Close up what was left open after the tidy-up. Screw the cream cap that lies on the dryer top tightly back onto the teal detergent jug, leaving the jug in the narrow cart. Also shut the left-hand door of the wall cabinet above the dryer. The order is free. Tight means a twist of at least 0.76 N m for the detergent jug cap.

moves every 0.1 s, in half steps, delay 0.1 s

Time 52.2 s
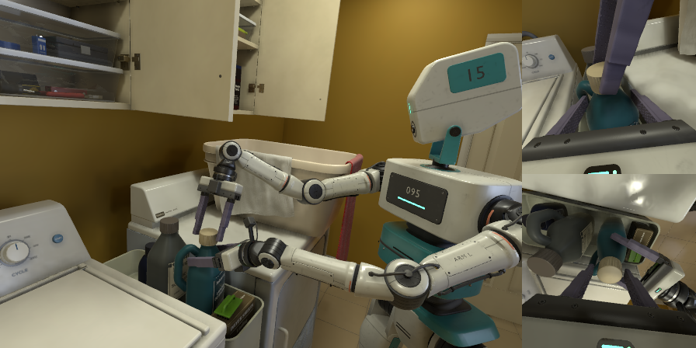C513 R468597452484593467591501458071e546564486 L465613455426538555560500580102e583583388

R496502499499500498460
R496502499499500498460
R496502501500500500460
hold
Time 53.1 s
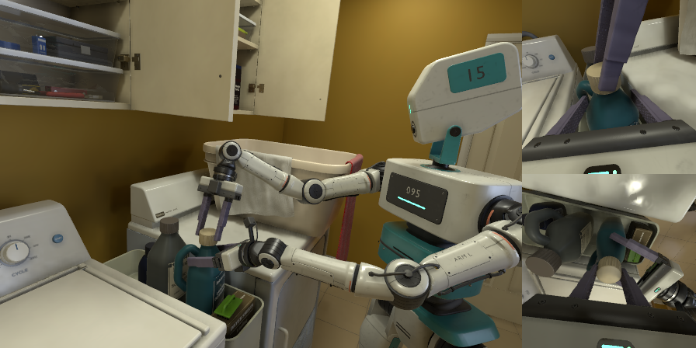C513 R468597451484593466591500458054e546564486 L465613455426538555560500580102e583583388

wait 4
R492504502500514500500
R492504502500528500500
R492504502500536500500
R492504502500540500500
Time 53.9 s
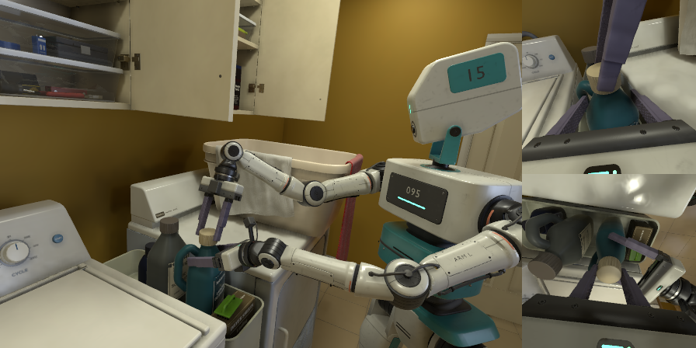C513 R468597451481593468586500450054e547566485 L465613455426538556560500580102e583583388

R492504502500540500500
R492504502500540500500
R492504502502540499500
R492504502502540499500e514504476
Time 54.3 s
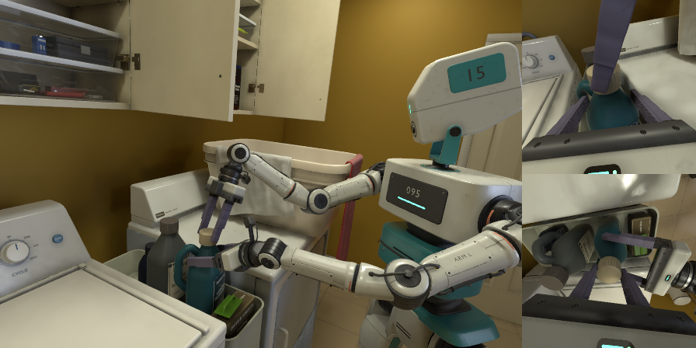C513 R468597452473593475568500427054e550571480 L465613455426538556560500580102e583583388

R492504502500540500500
R492504502500540500500
R492504502500540500500
R492504502500540500500
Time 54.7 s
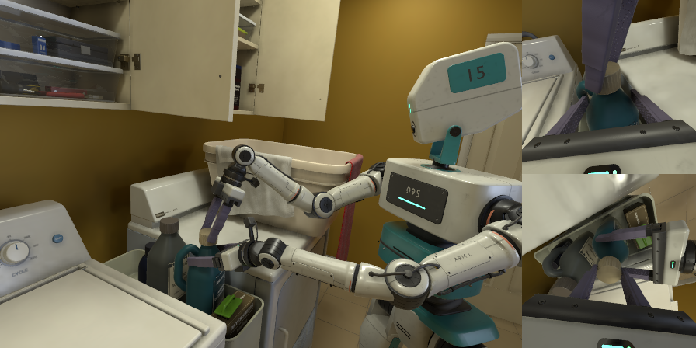C513 R468597452466593484544500410054e553572476 L465613455426538556560500580102e583583388

R494504502500538500500
R494504502500536500500
R494504502500532500500
R494504502500530500500
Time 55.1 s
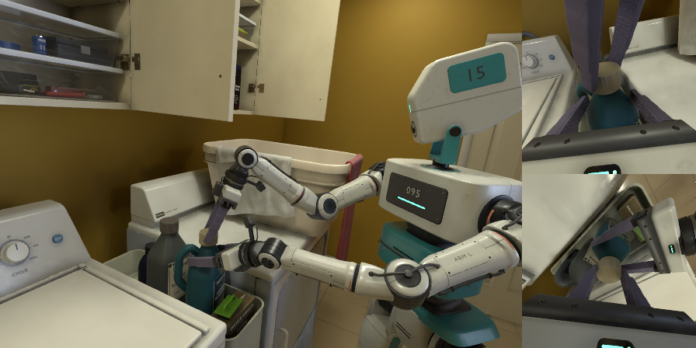C513 R467597452463593494517500401054e555572473 L465613455426538556560500580102e583583388

R494504502500528500500
R494504502500526500500
R492504502500524500500
R492504502500522500500
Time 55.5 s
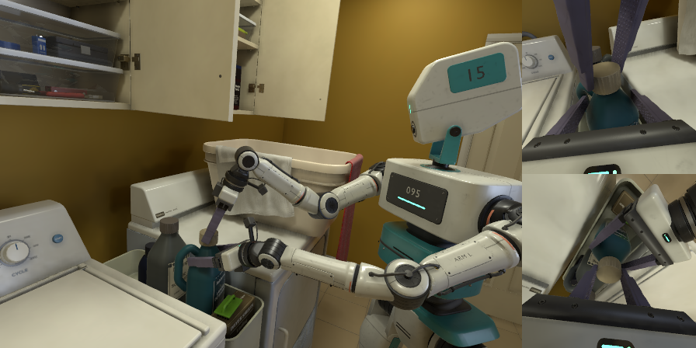C513 R468597452463593501498500400054e555571471 L465613455426538556561500579102e583583388

R492504502500518500500
R492504502500514500500 L501532496496496493500
R492504502500512500500
R493506504499512498500
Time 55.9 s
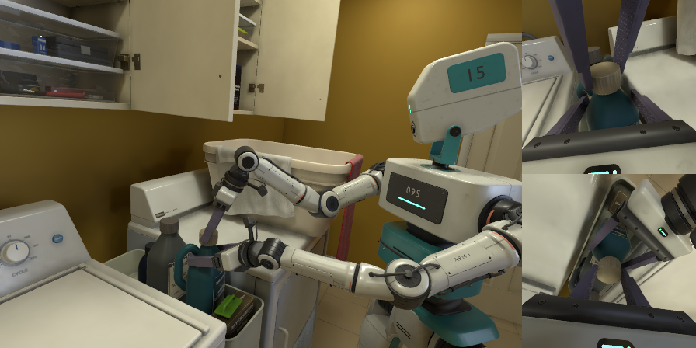C513 R468597452463593504489500401054e555569471 L465612455427538557561500579102e583583388

R493506504500514500500
R493506504500514500500
R492504502500514500500
R496504501500500500500 L496504501500500500500
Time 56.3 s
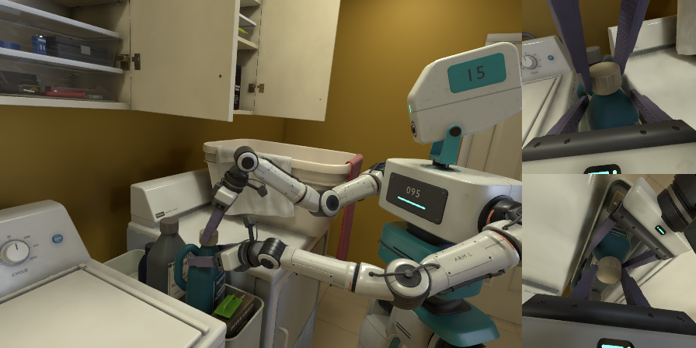C513 R468597453463593506485500401054e555568471 L465612455427538557561501579102e583583388

hold
hold
L499506498499500498490
L499506498499500498490
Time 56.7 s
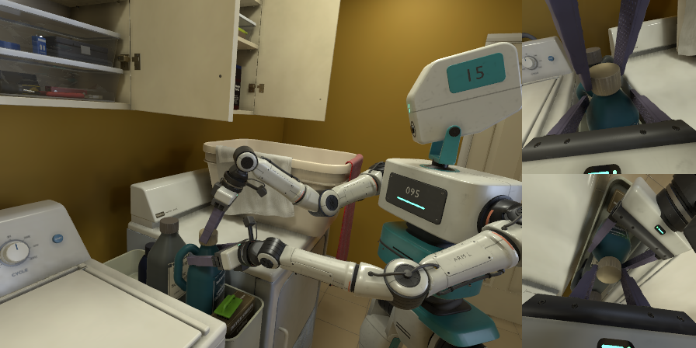C513 R467597453463593506485500401054e555568471 L465612455427538556561501579100e583583388

R498504499500500500526 L499506498499500498507
hold
hold
hold
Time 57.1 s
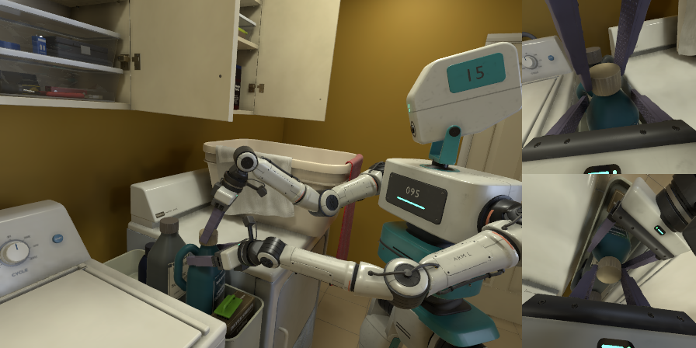C513 R467597453463593506485500401062e555568471 L465612455427538556561500579107e583583388

L502500499
R500488500501498504500 L509498494
R498472501501496512500e501518504 L519496487
R499452502501494520500e503532510 L526492481
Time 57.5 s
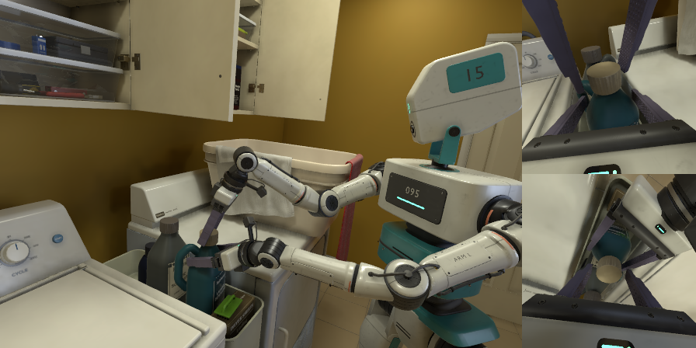C513 R467596453462592506485500401080e555569470 L465613455427539556561500579107e584583386

R501434504503490528500e507540511 L529490478500502500521
R515426510502490532500e514548507 L537486469
R534426520502490532500 L544478457
R541438522503492526500 L551470449
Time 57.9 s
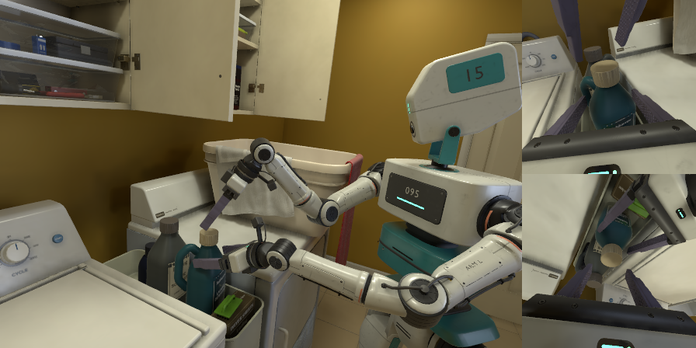C513 R468583454444583504492499400080e557577472 L472610449427539556561500579115e587586375

R534458520503494518500 L554466446
R518478512 L545472453500500500500
R506492507501500502500 L532480467
L518488483
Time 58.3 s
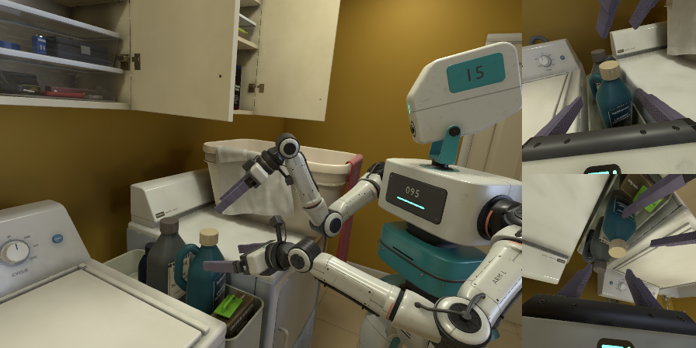C513 R475572458432573502497500400080e560585473 L483603438427538556561501579128e595587360

hold
hold
hold
L500500500
hold
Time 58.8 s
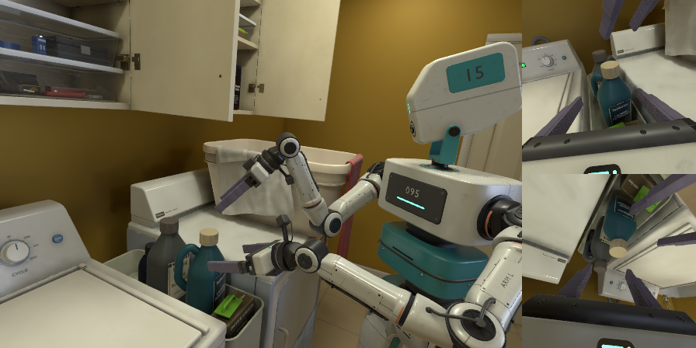C513 R475572458432573502497500400080e560585473 L485602436427538556561500579128e597586357

R502498499
hold
hold
hold
hold
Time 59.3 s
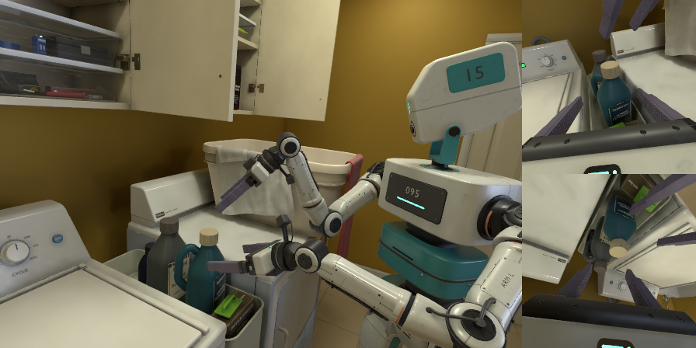C513 R476572458432573502497500400080e560585473 L485602436427538556561500579128e597586357

hold
hold
hold
hold
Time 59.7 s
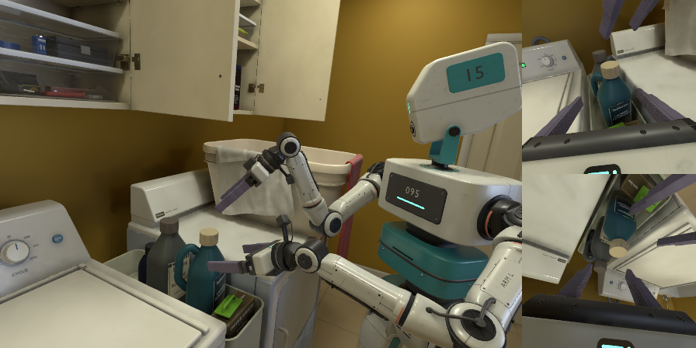C513 R476572458432573502497500400080e560585473 L485602436427538556561500579128e597586357

hold
hold
hold
hold
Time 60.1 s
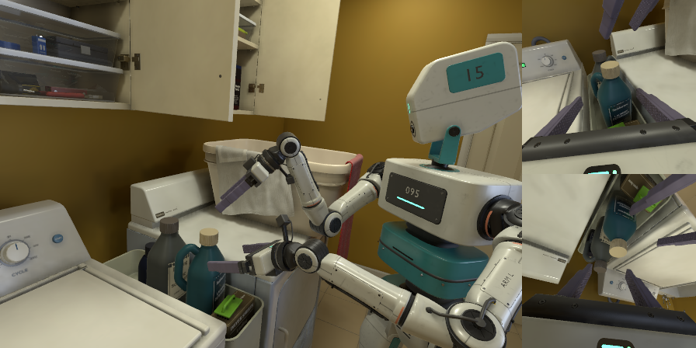C513 R476572458432573502497500400080e560585473 L485602436427538556561500579128e597586357

done
